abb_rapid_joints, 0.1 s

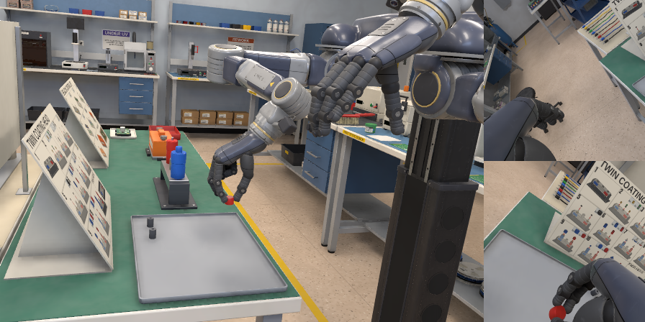R joints 4 89 -100 104 51 -94 112, 422 36 1007, 0 0 -100, 99 -17 0, 11, tips 15 33 124, 24 59 125, 6 59 125, -10 43 56, -22 42 51. L joints 94 88 -46 112 94 -96 18, 361 381 1226, 0 0 -100, -100 0 0, 96, tips 15 12 123, 21 -106 124, 4 -106 125, -13 -107 122, -28 -104 102. Torso joints 644. Base. Camera 664 867 1314, -29 -92 -26, -96 28 8
T_ROB_R: MoveAbsJ [3.9,88.6,-99.9,104.0,51.4,-94.3,112.0], vmax, fine, tool0;
T_ROB_R: g_MoveTo 10.7;
T_ROB_R: Set_thumb [15.0,33.4,123.9];
T_ROB_R: Set_index [24.0,59.2,125.1];
T_ROB_R: Set_middle [6.4,59.1,124.9];
T_ROB_R: Set_ring [-10.1,43.1,55.8];
T_ROB_R: Set_little [-22.0,42.1,50.7];
T_ROB_L: MoveAbsJ [94.2,88.4,-45.7,112.4,94.1,-96.4,18.2], vmax, fine, tool0;
T_ROB_L: g_MoveTo 96.0;
T_ROB_L: Set_thumb [15.1,12.0,123.1];
T_ROB_L: Set_index [21.1,-105.7,124.2];
T_ROB_L: Set_middle [4.0,-106.2,125.3];
T_ROB_L: Set_ring [-12.5,-106.9,121.5];
T_ROB_L: Set_little [-28.1,-104.4,102.2];
Set_torso [644.3];
Set_base [0.0,0.0,0.0];

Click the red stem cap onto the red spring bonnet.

T_ROB_R: MoveAbsJ [14.3,90.9,-98.5,111.1,52.4,-93.2,108.4], vmax, fine, tool0;
T_ROB_R: g_MoveTo 0.0;
T_ROB_R: Set_thumb [16.1,47.9,119.0];
T_ROB_R: Set_index [22.3,52.3,122.8];
T_ROB_R: Set_middle [6.1,52.1,122.0];
T_ROB_R: Set_ring [-10.0,42.8,55.8];
T_ROB_R: Set_little [-21.3,41.2,51.4];
T_ROB_L: MoveAbsJ [94.2,88.4,-45.7,112.5,94.0,-96.4,18.1], vmax, fine, tool0;
